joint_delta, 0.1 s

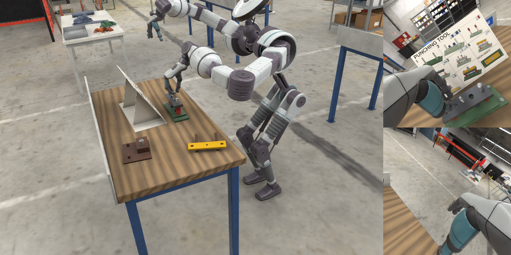R joints 170 75 -115 116 -107 115 -81, 592 -517 334, 1 1 -100, 31 -95 -1, 119, tips 21 -14 152, 30 130 154, 6 130 155. L joints 120 39 -80 125 58 -94 82, 657 34 159, 0 0 -100, -100 0 0, 7, tips 21 -42 153, 34 -69 155, 8 -71 154. Torso joints 396. Base. Camera 1108 1621 894, -27 -81 -52, -93 36 -8

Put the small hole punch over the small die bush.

Rt500500500i500500500m500500500 L497500499501497502501493t502492498i499506498m500503499 B500500500
